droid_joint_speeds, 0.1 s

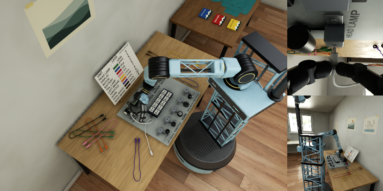R joints 22 76 -28 109 -57 -80 -76, 640 -305 77, 77 31 -55, -37 93 0, 4, tips 0 -17 159, 30 95 177, 0 11 162, -30 95 176. Torso joints 743. Base. Camera 995 439 1657, -27 -45 -85, -86 51 0

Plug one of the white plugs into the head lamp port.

[0.00, 0.02, 0.01, -0.01, 0.01, 0.00, -0.01, 1.00, 0.000, 0.000, 0.000, 0.000, 0.000, 0.000, 0.000, 0.000, 0.000, 0.000, 0.000, 0.000, 0.000, 0.000, 0.000, 0.00]
